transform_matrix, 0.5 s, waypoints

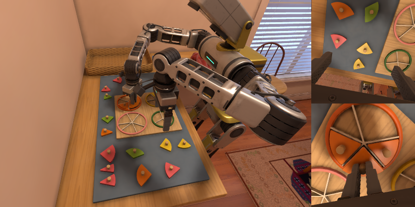R 470 -60 901, 0 0 -100, -66 -75 0, 11. L 400 238 1076, 0 0 -100, 0 -100 0, 110. Base. Camera 531 640 1497, -19 -73 -66, -97 22 4
right matrix: 0.753 -0.658 0.001 0.470 -0.658 -0.753 -0.001 -0.060 0.001 0.001 -1.000 0.901; gripper: 0.011
left matrix: 1.000 0.000 0.000 0.400 0.000 -1.000 0.000 0.238 0.000 0.000 -1.000 1.076; gripper: 0.110
base: 0.000 0.000 0.000

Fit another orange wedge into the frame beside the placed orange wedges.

right matrix: 0.752 -0.659 -0.003 0.471 -0.659 -0.752 -0.002 -0.061 -0.001 0.003 -1.000 0.895; gripper: 0.000
left matrix: 1.000 0.001 0.000 0.400 0.001 -1.000 -0.001 0.238 0.000 0.001 -1.000 1.076
